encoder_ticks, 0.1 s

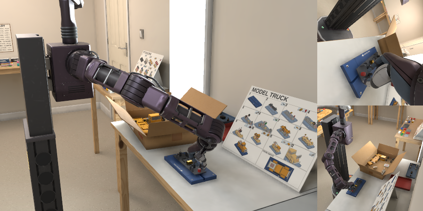R joints 71 75 -106 55 148 -76 -152, 389 -469 52, 33 9 -94, -25 97 0, 10, tips 13 23 105, 13 55 106, 5 37 62, -8 34 55, -18 33 49. Torso joints 679. Base. Camera -168 -1348 575, 40 87 -28, 91 -42 -1
2861,2902,839,2671,3738,1179,322,10,13,23,105,13,55,106,5,37,62,-8,34,55,-18,33,49,679,0,0,2048

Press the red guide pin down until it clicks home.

2888,2920,843,2702,3712,1176,360,19,13,12,105,12,66,106,5,37,62,-8,34,55,-18,33,49,679,0,0,2048
